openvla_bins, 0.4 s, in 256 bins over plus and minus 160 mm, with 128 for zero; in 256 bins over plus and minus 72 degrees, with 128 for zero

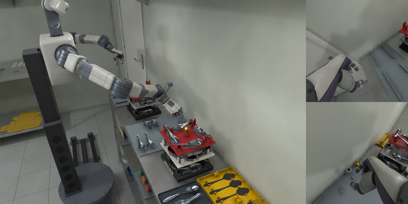R 172 87 1436, 36 66 65, 65 32 -69, 19, tips 15 23 124, 15 71 125, 6 43 74, -10 40 66, -22 39 60. L -283 -330 1868, 5 88 47, -91 24 -35, 19, tips 15 -23 124, 15 -70 126, 6 -43 73, -10 -40 66, -21 -39 59. Base. Camera 847, -5 -89 -46

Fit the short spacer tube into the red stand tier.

157 152 131 133 155 135 50 128 128 128 128 128 128 128 128 128 128 128 128 128 128 128 128 128 128 128 128 128 49 128 128 128 128 128 128 128 128 128 128 128 128 128 128 128 128 128 128
